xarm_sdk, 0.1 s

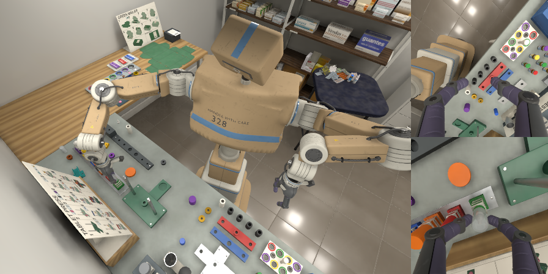R 372 -511 108, 0 0 -100, 72 70 0, 23, tips 0 -19 145, 0 20 146. L 286 244 301, 0 0 -100, 93 36 1, 37, tips 0 27 146, 0 -27 147. Base. Camera 676 43 1081, -58 -16 -80, -32 95 4
right.set_servo_cartesian([371.9, -511.1, 108.2, -180.0, -0.1, 134.1])
right.set_gripper_position(154)
right.move_thumb(0.0, -19.2, 145.1)
right.move_index(0.0, 20.2, 146.0)
left.set_servo_cartesian([286.3, 244.3, 300.9, 179.7, -0.1, 111.2])
left.set_gripper_position(252)
left.move_thumb(0.0, 27.2, 146.0)
left.move_index(0.0, -26.7, 146.7)
base.move(0.0, 0.0, 0.0)

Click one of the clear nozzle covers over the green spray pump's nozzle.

right.set_servo_cartesian([371.6, -511.2, 121.1, -179.9, -0.1, 134.1])
right.set_gripper_position(194)
right.move_thumb(0.0, -22.5, 145.1)
right.move_index(0.0, 23.0, 145.8)
left.set_servo_cartesian([286.2, 243.9, 301.2, 179.6, -0.1, 111.2])
left.move_thumb(0.0, 26.6, 145.9)
left.move_index(0.0, -26.7, 146.6)
base.move(0.1, 0.1, 0.0)
